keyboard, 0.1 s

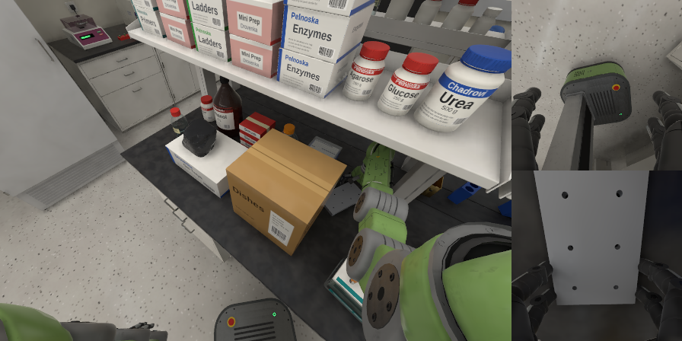R 455 770 493, 0 100 0, -45 0 89, 94, tips 18 -57 147, 18 53 147, -18 53 147, -18 -57 147. L -441 994 -72, 29 96 -3, 12 0 99, 126, tips 18 74 147, 18 -74 147, -18 -74 147, -18 74 147. Base. Head -8 51. Camera 1688, 0 78 62, 100 0 0

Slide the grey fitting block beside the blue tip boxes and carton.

R> thumb 0 -20 -1 index 0 32 2 middle 0 33 2 ring 0 -37 1
